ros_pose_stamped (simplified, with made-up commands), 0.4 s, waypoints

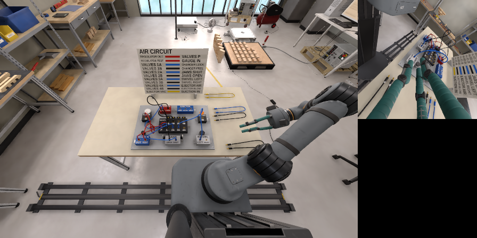R 338 -200 238, -7 88 -47, 11 48 87, 24. Base. Head 0 57. Camera 10 169 841, 54 0 -84, 0 -100 0
pose: {position: {x: 0.3385, y: -0.1998, z: 0.2376}, orientation: {x: -0.028, y: -0.858, z: -0.509, w: 0.058}}
gripper: {position: 0.0241}
base: {forward: 0.0000, left: 0.0000, turn_left: 0.000}
head: {pan: -0.002, tilt: 0.998}

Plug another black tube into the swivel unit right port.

pose: {position: {x: 0.3277, y: -0.2179, z: 0.0825}, orientation: {x: 0.056, y: -0.844, z: -0.532, w: 0.037}}
base: {forward: 0.0000, left: 0.0002, turn_left: 0.000}
